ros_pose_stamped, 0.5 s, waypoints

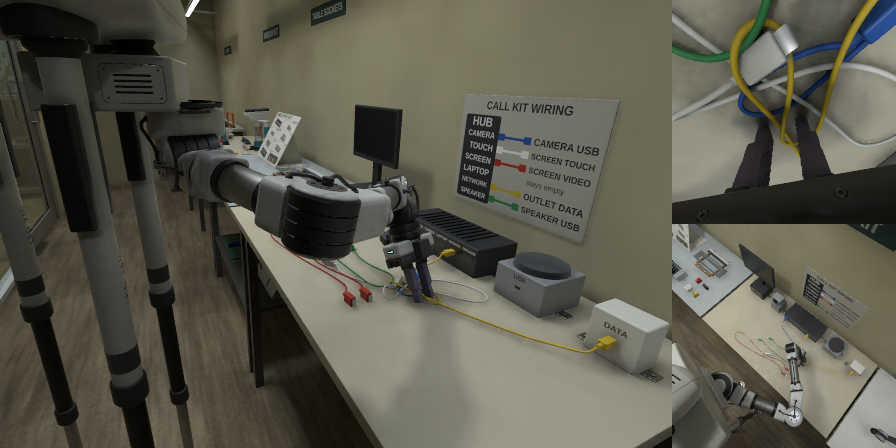R 687 -119 15, 20 -42 -88, 90 43 0, 24. Base. Camera 331 -759 425, 23 91 -34, 97 -24 2
pose: {position: {x: 0.6868, y: -0.1192, z: 0.0153}, orientation: {x: 0.520, y: 0.820, z: -0.128, w: 0.203}}
gripper: {position: 0.0239}
base: {forward: 0.0000, left: 0.0000, turn_left: 0.000}

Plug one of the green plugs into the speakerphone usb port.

pose: {position: {x: 0.6871, y: -0.1194, z: 0.0134}, orientation: {x: 0.520, y: 0.820, z: -0.128, w: 0.202}}
gripper: {position: 0.0000}
base: {forward: 0.0003, left: 0.0000, turn_left: 0.000}
